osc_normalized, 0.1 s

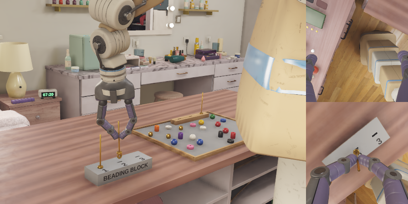R 428 -172 106, 0 -21 -98, -93 -37 8, 0, tips 0 -7 146, 0 8 146. L 454 282 307, 0 0 -100, 0 -100 0, 126, tips 0 75 146, 0 -74 147. Base. Camera 55 604 410, 33 -91 -25, -93 -35 4

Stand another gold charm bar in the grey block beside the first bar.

[0.000, -0.005, -0.001, 0.000, 0.000, 0.000, 0.99, 0.000, 0.000, 0.000, 0.000, 0.000, 0.000, 0.000, 0.000, 0.000, 0.000, 0.000, 0.000, -1.00, 0.000, 0.000, 0.000, 0.000, 0.000, 0.000, 0.000, 0.000, 0.000]
